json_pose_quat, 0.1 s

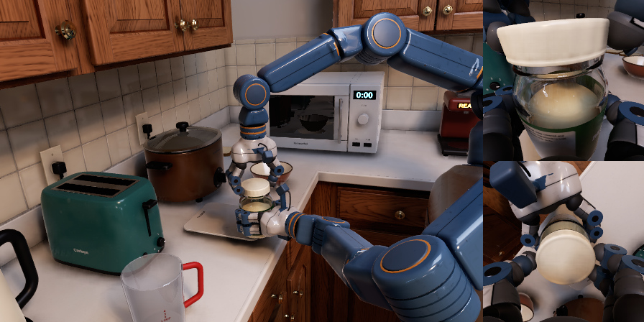R 569 74 173, 1 -2 -100, 78 63 -1, 61, tips 0 -41 115, 16 43 117, -15 41 117. L 568 74 92, 89 -44 -9, -44 -90 1, 74, tips 0 48 116, 14 -49 117, -16 -49 117. Camera 274 858 531, 36 -87 -34, -93 -37 -6
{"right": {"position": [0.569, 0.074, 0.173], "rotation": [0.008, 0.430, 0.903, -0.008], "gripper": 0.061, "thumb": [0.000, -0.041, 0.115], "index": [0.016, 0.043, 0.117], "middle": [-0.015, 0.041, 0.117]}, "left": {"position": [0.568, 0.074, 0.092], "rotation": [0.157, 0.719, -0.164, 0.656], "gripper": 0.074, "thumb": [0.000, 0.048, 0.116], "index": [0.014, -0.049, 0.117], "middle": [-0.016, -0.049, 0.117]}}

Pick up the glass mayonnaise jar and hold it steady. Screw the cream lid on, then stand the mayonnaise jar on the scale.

{"right": {"position": [0.567, 0.074, 0.172], "rotation": [0.011, 0.622, 0.783, -0.007], "gripper": 0.046, "thumb": [0.000, -0.016, 0.106], "index": [0.012, 0.019, 0.111], "middle": [-0.014, 0.021, 0.111]}, "left": {"position": [0.567, 0.074, 0.094], "rotation": [0.153, 0.719, -0.167, 0.658], "gripper": 0.059, "thumb": [0.000, 0.022, 0.109], "index": [0.017, -0.025, 0.113], "middle": [-0.013, -0.025, 0.113]}}
